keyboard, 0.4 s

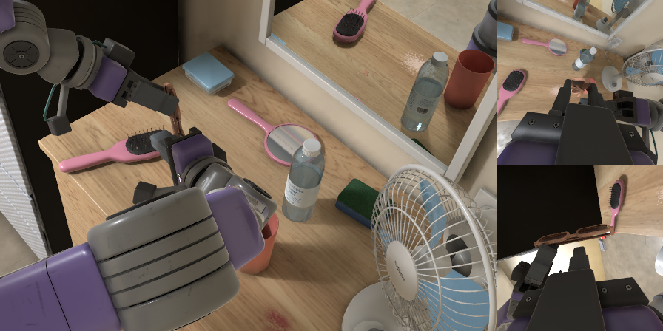R -74 720 630, -50 34 79, 18 94 -29, 0. L -78 675 673, 75 63 20, 50 -33 -80, 34. Camera 988, 6 77 63, 100 -7 0

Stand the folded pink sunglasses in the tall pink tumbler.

R> d28 r14 s65 L> d58 f19 s27 i6 e9 j5 x10
